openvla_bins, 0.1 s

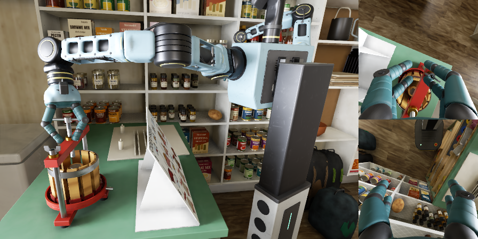R 322 -234 1222, -3 95 31, -86 14 -50, 112, tips 19 -66 131, 19 66 131, -19 66 131, -19 -66 131. L -291 45 556, 12 99 -1, -86 10 -51, 22, tips 19 19 131, 19 -19 131, -19 -19 131, -19 19 131. Base. Camera 507, 3 -95 -31

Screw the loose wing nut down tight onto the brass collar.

128 128 128 128 128 128 255 128 128 128 128 128 128 128 128 128 128 128 128 124 128 127 136 95 128 23 128 136 132 128 115 134 128 114 134 128 141 134 128 128 128
